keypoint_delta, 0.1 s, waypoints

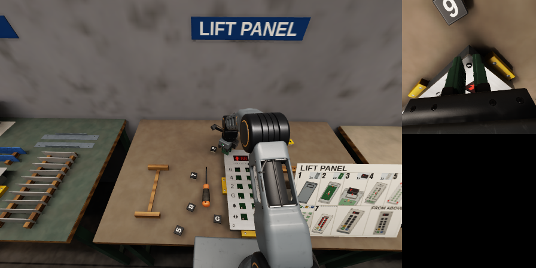R 131 707 571, 0 100 1, 60 0 80, 15. Base. Camera 758, 0 72 70, 100 0 0

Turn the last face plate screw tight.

R500500500524500492477500506 B501500500
